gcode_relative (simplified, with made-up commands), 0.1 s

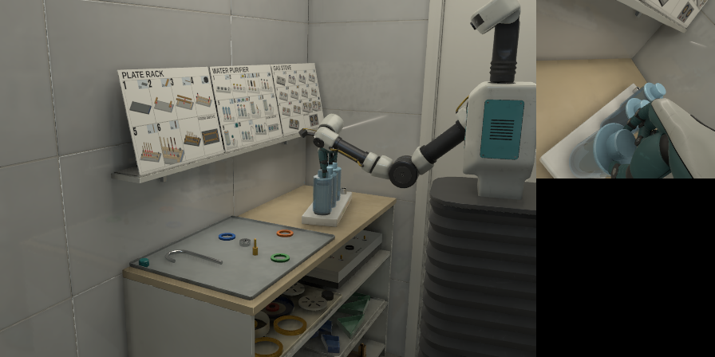R 571 -361 204, -1 -1 -100, 35 -94 0, 27, tips 15 18 124, 15 75 126, 6 43 72, -10 41 63, -21 39 57. Base. Camera 85 1544 654, 34 -91 -24, -94 -35 0

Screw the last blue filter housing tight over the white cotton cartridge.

G91 G1 X-0.3 Y-0.5 Z0.4 A0.1 B0.1 C11.9 S26.8
